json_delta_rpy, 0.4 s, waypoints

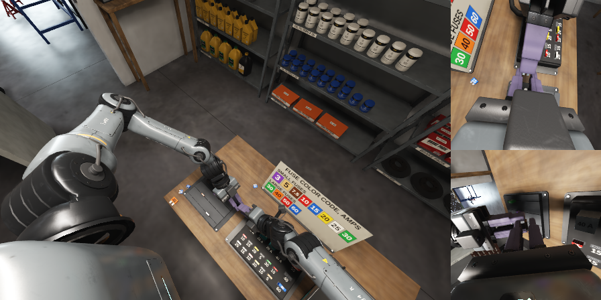R 338 141 125, -14 69 -71, 14 -69 -71, 17. L 333 168 114, 14 -70 -70, -98 -19 0, 18. Base. Camera 196 55 893, 26 40 -88, 84 -55 0

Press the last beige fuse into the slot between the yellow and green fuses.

{"right": {"position": {"x": -1.1, "y": -0.3, "z": -0.1}, "grip": 0.00}, "left": {"position": {"x": -0.1, "y": 0.1, "z": -0.1}, "grip": 0.09}, "base": {"forward": -0.1, "left": 0.0, "turn_left": 0.0}}
